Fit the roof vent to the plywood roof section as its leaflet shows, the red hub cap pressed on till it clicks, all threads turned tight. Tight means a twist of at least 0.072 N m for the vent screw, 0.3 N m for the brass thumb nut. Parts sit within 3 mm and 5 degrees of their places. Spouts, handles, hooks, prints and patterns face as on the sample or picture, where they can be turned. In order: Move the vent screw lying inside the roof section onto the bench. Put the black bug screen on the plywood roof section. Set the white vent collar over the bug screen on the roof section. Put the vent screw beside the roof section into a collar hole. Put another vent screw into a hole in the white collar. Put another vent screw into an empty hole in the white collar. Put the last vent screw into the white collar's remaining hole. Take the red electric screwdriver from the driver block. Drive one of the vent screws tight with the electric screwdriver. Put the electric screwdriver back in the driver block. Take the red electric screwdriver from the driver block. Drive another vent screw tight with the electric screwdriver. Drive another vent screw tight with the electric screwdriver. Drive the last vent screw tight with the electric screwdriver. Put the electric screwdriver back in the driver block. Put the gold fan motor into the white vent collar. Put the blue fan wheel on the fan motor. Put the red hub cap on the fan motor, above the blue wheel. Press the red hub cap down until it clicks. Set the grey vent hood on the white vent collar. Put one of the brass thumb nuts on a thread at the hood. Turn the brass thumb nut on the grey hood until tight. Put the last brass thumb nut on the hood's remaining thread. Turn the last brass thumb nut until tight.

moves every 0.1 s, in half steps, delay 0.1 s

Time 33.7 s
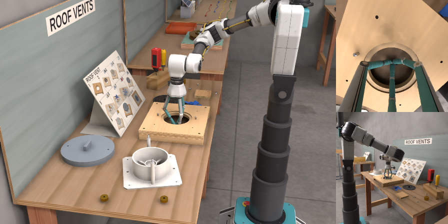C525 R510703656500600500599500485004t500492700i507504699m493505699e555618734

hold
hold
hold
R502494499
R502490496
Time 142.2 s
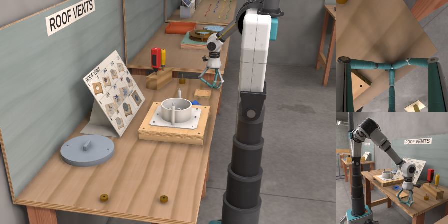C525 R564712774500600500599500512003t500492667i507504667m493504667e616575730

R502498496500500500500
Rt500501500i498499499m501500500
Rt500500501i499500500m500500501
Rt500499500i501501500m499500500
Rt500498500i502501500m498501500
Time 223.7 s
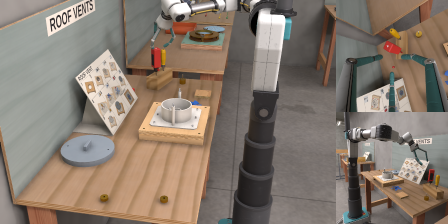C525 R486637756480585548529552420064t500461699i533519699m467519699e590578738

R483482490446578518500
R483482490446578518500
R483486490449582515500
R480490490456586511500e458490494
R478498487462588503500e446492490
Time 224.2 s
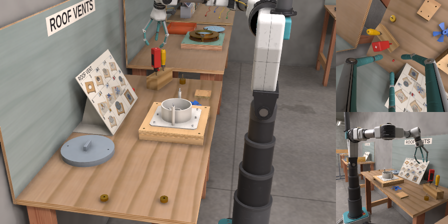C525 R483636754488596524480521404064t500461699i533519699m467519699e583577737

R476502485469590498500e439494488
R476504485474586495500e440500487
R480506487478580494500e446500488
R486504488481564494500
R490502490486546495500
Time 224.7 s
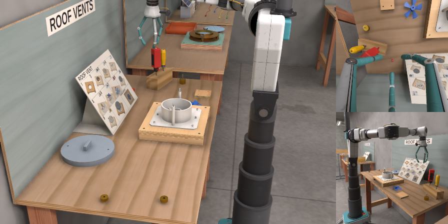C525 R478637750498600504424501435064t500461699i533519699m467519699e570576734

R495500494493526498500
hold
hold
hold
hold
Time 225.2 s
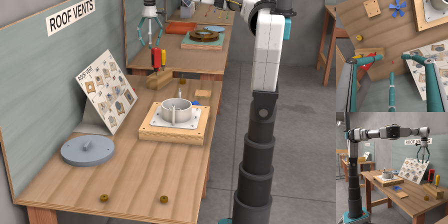C525 R477638749500600500415500447064t500461699i533519699m467519699e568576734

B500497500
B500487500
B500472501
B500459501
B499453501
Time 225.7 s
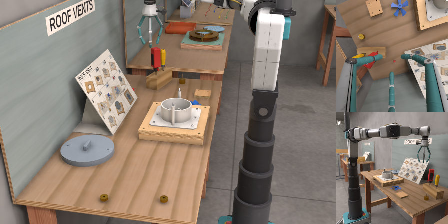C525 R479637757500600501415501447064t500461699i533519699m467519699e570576744

B499453501
B500460501
B500473501
B500488500
hold
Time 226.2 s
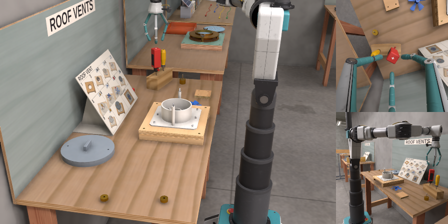C525 R484639780500600499415499447064t500461699i533519699m467519699e574576762

hold
hold
hold
hold
R509516516 B500500500
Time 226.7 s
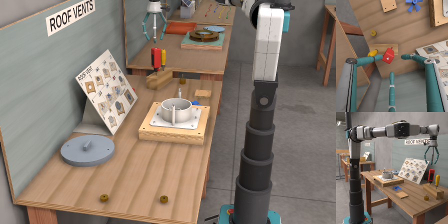C525 R483637775500600501415500447064t500461699i533519699m467519699e574576761

R511528519
R511532514498502501500
R508528511
R507518510
R505508504500500500500
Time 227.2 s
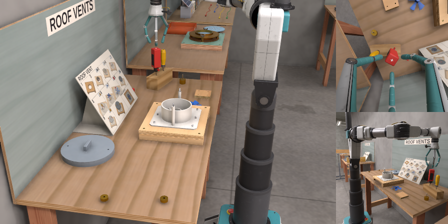C525 R484643779499600499415499448064t500461699i533519699m467519699e575577761

hold
hold
hold
R498522491
R494550489
R494588489502500499500
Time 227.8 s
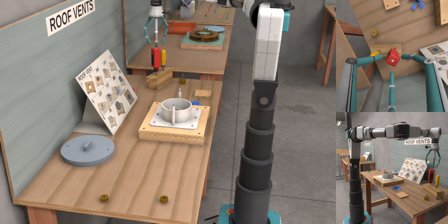C525 R484645778500600500415499447064t500461699i533519699m467519699e575579761

R497612492
R502620496
R503614498e494534495
R503590498
R502564496
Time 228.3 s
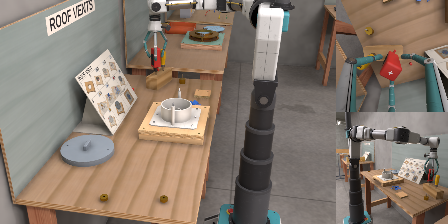C525 R483667778501600500415500448064t500461699i533519699m467519699e574586760

R502536496
hold
hold
hold
hold
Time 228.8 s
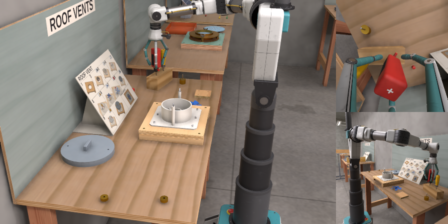C525 R483674778500600500415500448064t500461699i533519699m467519699e574587760

hold
hold
R502498499
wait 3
Rt500502500i498499500m502499500
Rt500508500i493496500m507496500
Rt500512500i490494500m510494500
Rt500511500i490494500m510494500
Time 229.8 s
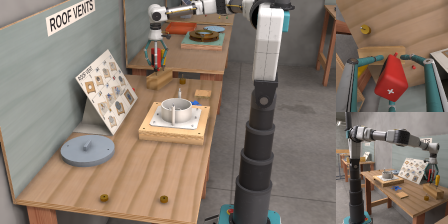C525 R483674778500600500415500448054t500467699i529517699m471517700e573587760

Rt500511497i485491496m515491496
Rt500526490i463479484m536480484
Rt500543480i444468467m556469467
Rt500546478i440467463m560467463
Rt500543480i439467463
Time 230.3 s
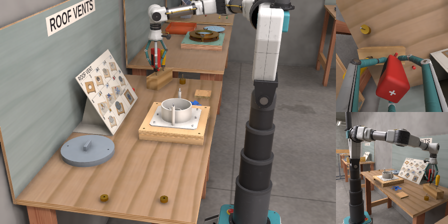C525 R483675778500600500415500448038t500478696i525513699m477513698e574587760

hold
Rt500541482
Rt500540482i439468462
hold
hold
hold
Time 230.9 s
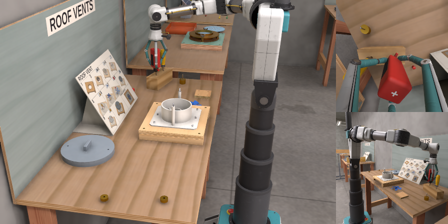C525 R483675778500600500415500447037t500479696i524513699m477512698e574587760

hold
R503492498i438469462m560468463
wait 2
R502474496
R502454496
R500422497t500539483m561469463
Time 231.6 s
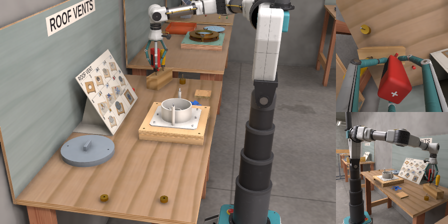C525 R483674778500600500415500447037t500479696i524513699m476513698e574587760

R502398499
R503390498
R503396498
R504416495i438469462m562470462
R502434496
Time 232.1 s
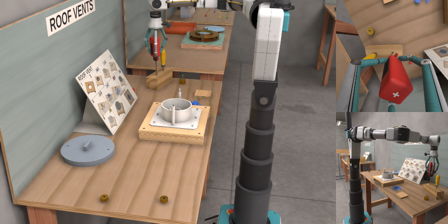C525 R483657778500600500415500448037t500479696i524513699m476513698e575582761

R502458496
hold
hold
Rt500538484i437469461
hold
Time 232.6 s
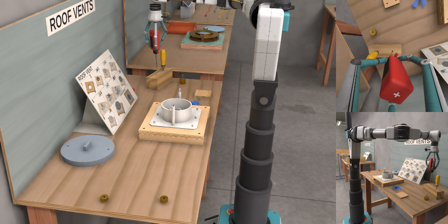C525 R483649778500600500415500448037t500479696i524514699m477513698e575580761

hold
hold
Rt500537485m563470461
R504498495
Ri436470460
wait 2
R502494496
Rt500536486e494492499
hold
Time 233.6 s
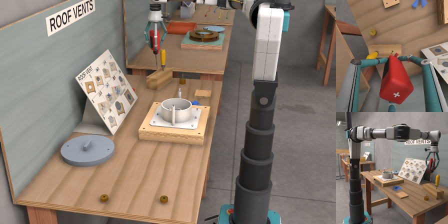C525 R484649778500600500415500448037t500479696i524514699m477513698e575580761

B496501500
Rt500535486i435469459m564471460 B486504500
B471508501
B458512501
B450515501
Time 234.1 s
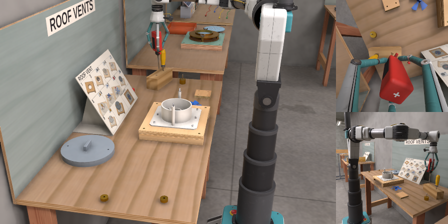C525 R490650774501600500415500447037t500479696i524514699m477513698e585579756

B446517501
B447516501
Rt500534487i434470458m564471459 B453513501
B465509501
B479505501
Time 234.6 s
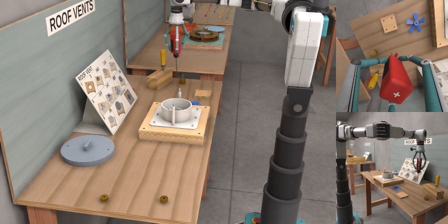C525 R513648759500600500415500447037t500479696i524514699m477513699e604579744

hold
hold
Rt500533488i434470457m565471458
hold
hold
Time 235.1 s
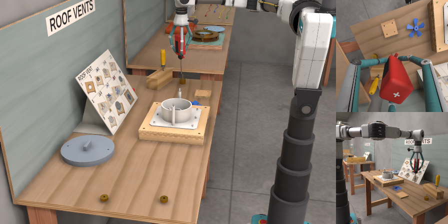C525 R517650758501600500415500447037t500479696i524514699m477513699e609579741

hold
hold
hold
hold
hold
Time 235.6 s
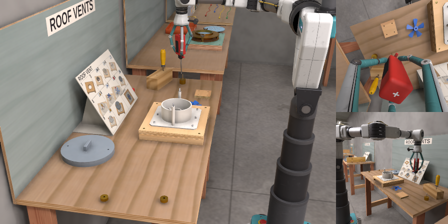C525 R518649758500600500415500447037t500479696i524514699m477513699e609579741

R507496475t500532489i433470456m566471458
R512496449
R521498410
R526498381
R530500359
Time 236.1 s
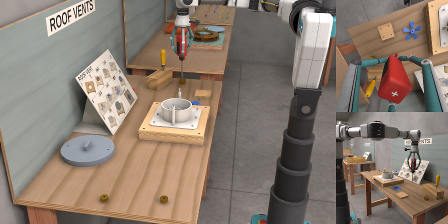C525 R519650749500600500415500447037t500479697i524514699m477513699e611579742

R531500347
R532500342e510498503
R534500341t500531489m567472457
R537500341
R534500341
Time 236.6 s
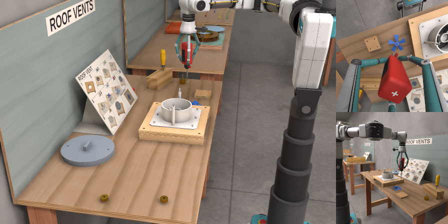C525 R525650719500600501415500447037t500479697i524514699m477513699e614580743

R534500341
R534500341
R535500345e453504483
R534502351e449504481
R528506370e451504481
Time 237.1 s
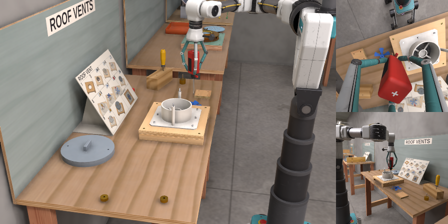C525 R532651687500600501415500447037t500479697i524514699m477513699e607581741

R524512395
R514522432t500530490i433472456m567472456
R508528464
R505522486
R504512495t500530489m566473457
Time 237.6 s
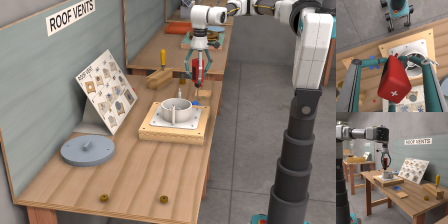C525 R535656671500600500415501447038t500479697i524514699m477513699e598584737

R503502498498500501500
hold
hold
hold
R504506499502502503500
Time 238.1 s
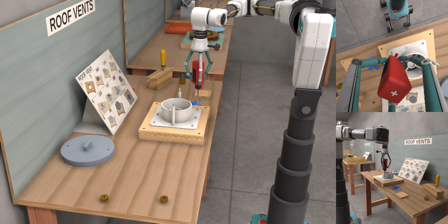C525 R535657671500600500415500447038t500479697i524514699m477513699e598584737

R506514501502502506500
R506516501
R504510499
R503506498
R500504497
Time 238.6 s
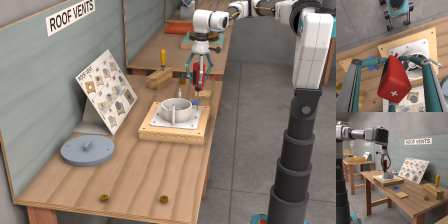C525 R535660671497600500415498448038t500479697i524514699m477513699e600586737

R500504497
R502504496
R503504498
R503506498
R503506498i433473456m567474457
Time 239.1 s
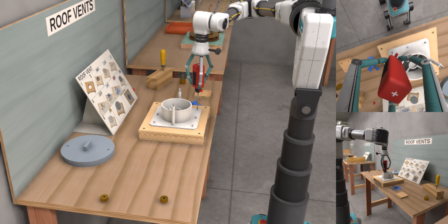C525 R535661671497600500415498448037t500479697i524514699m477513698e600586737

R502508499i433473457m566474458
R500508497
Rt500529490i434473459m566474459
R502508496
R503508498
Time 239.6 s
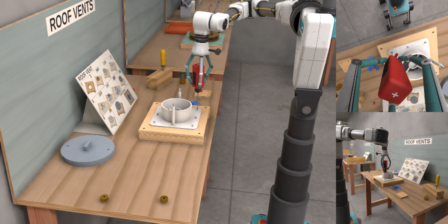C525 R535662671497600500415498448037t500479697i524514698m477514698e600586737

Ri433473458m566474458
hold
hold
Ri434474459m565474459
hold
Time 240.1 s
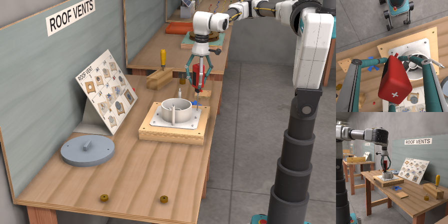C525 R535662671497600500415498448037t500479697i524514698m477514698e600586737

hold
hold
hold
hold
hold
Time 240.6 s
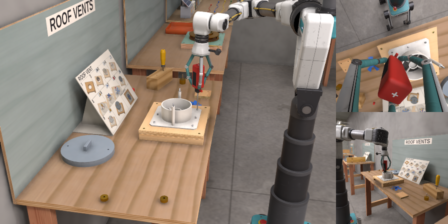C525 R535662671497600500415498448037t500479697i524514698m477514698e600586737

hold
hold
hold
hold
hold
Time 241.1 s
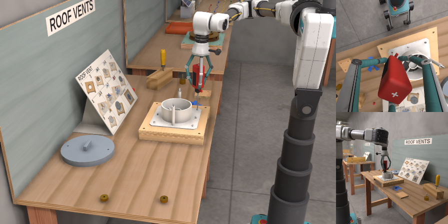C525 R535662671497600500415498448037t500479697i524514698m477514698e600587737

hold
hold
hold
hold
hold
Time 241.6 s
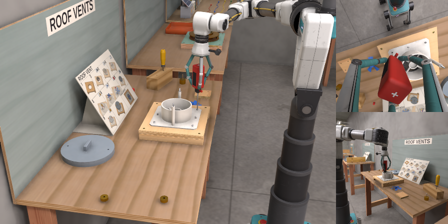C525 R535662671497600500415498448037t500479697i524514698m477514698e600587737

hold
hold
hold
hold
hold
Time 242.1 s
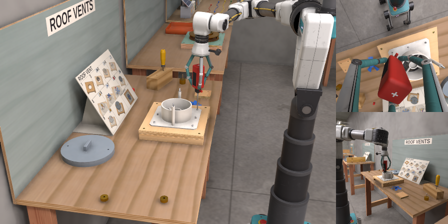C525 R535662671497600500415498448037t500479697i524514698m477514698e600587737

hold
hold
hold
hold
hold
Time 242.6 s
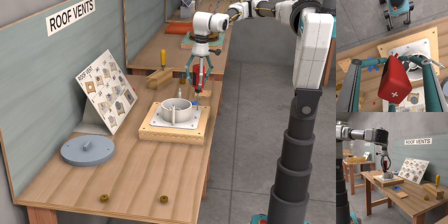C525 R535662671497600500415498448037t500479697i524514698m477514698e600587737

hold
hold
hold
hold
hold
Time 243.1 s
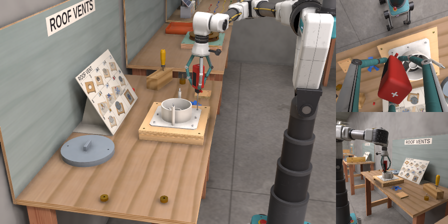C525 R535662671497600500415498448038t500479697i524514698m477514698e600587737

hold
hold
R502502496500502500500
hold
hold
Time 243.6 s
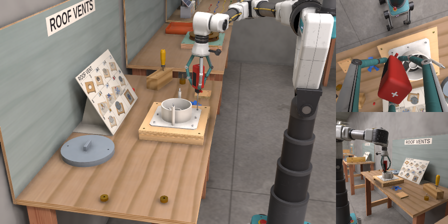C525 R535662671497600500414498448038t500479697i524514698m477514698e600587737

hold
hold
R502504499
hold
hold
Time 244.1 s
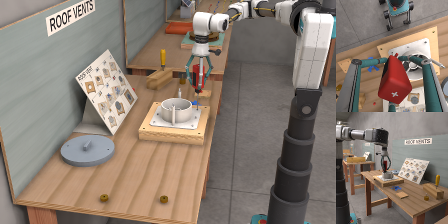C525 R535662671497600501414498448037t500479697i524514698m477514698e600587737

hold
hold
hold
hold
hold
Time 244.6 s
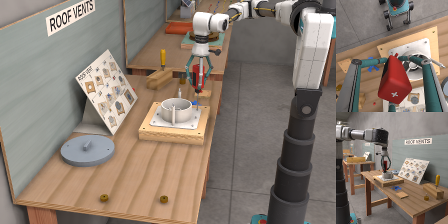C525 R535662672497600500414498448037t500479697i524514698m477514698e600587737

hold
hold
hold
R502504496500502500500
hold
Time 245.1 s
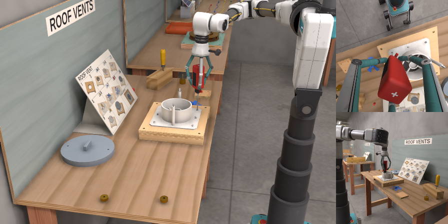C525 R535662672497600500414498449037t500479697i524514698m477514698e600587737

hold
hold
hold
hold
hold
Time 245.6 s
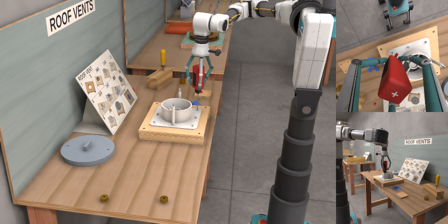C525 R535663671497600500414498449038t500479697i524514698m477514698e600587737

R500496497
hold
Rt500528490i433475459m566473458
hold
hold
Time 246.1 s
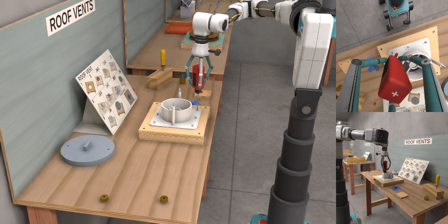C525 R535663671498600500414498449038t500479697i524514698m477514698e600587737

hold
R502496496500502500500
R502498496500506500500
R502498496500508500500
R502498496501508502500
R503498498501508502500
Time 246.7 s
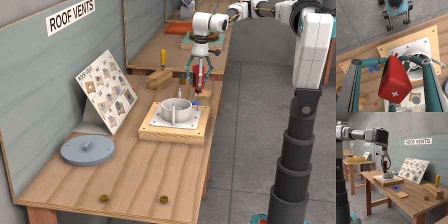C525 R535663671498600501412498452038t500479697i524514698m477514698e600587737

R503498498500508500500
hold
hold
hold
R500494497500496500500
R500490497500492500500
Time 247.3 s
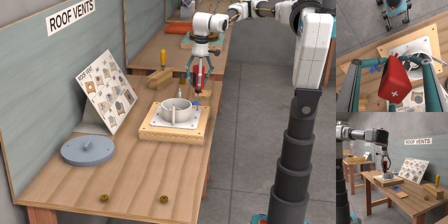C525 R535663671498600501411498454038t500479697i524514698m477514698e600587737

R500478497501490502500
R502464496500492503500
R500440490498494501500m565474459
R501426477
R492422442500502497500
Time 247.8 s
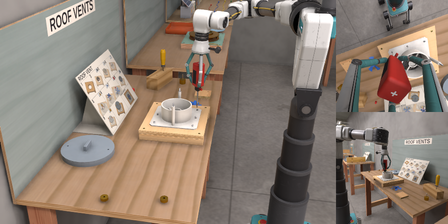C525 R535657671497600500414498450038t500479697i524514698m477514698e599584737

R482428401500504497500
R477446368502506499500e395480439
R475468352500506500500e387484424
R477498351500506500500
R478526359500506500500
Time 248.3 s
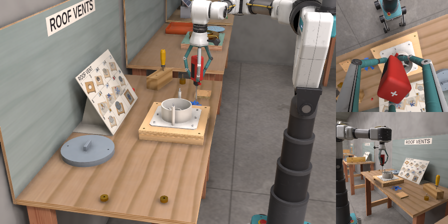C525 R532646653498600500412499452038t500479697i524514698m477514698e583580728

R482540381498506501500
R487546408500506503500
R494546442
R499540471
R502528489
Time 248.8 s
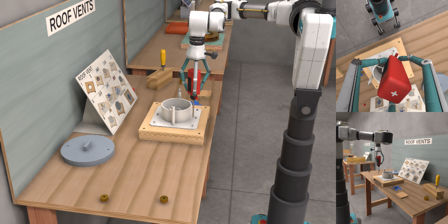C525 R528655630498600501410499455038t500479697i524514698m477514698e566586712

hold
hold
hold
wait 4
R502498499
hold
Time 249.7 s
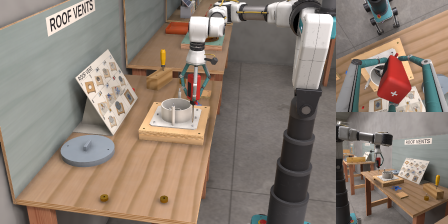C525 R528658629498600501410498456038t500479697i524514698m477514698e567587712

hold
R503504498501498502500
R503510498503498500500
R503512498
R503508498
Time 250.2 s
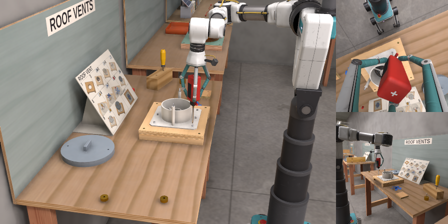C525 R528659630497600501411498455038t500479697i524514698m477514698e567588712

R503506498
R503504498
R502504496
R500504497
R500504497
